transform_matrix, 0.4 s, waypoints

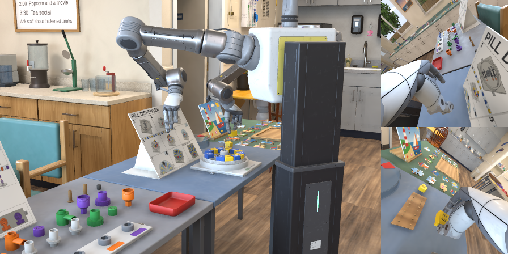R 504 6 127, 0 0 -100, 47 -88 0, 18, tips 14 26 134, 16 71 135, 7 48 68, -11 46 60. L 326 400 203, -1 0 -100, 87 -50 -1, 35, tips 13 -15 134, 16 -86 135, 7 -47 80, -11 -43 71. Base. Camera -1527 1078 600, 90 -38 -20, -39 -92 0
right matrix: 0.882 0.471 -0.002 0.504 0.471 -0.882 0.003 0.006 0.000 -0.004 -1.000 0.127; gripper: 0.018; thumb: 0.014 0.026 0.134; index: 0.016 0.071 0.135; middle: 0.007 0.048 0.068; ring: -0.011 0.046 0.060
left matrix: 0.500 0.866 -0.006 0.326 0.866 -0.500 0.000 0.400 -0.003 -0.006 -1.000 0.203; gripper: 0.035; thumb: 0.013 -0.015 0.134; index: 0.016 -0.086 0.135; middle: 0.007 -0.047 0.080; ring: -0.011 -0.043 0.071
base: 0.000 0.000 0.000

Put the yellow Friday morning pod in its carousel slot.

right matrix: 0.287 0.958 -0.009 0.456 0.958 -0.287 0.000 0.075 -0.003 -0.008 -1.000 0.128; gripper: 0.003; thumb: 0.015 0.038 0.131; index: 0.018 0.061 0.132
left matrix: 0.500 0.866 -0.006 0.326 0.866 -0.500 0.001 0.399 -0.002 -0.005 -1.000 0.203; middle: 0.007 -0.048 0.079
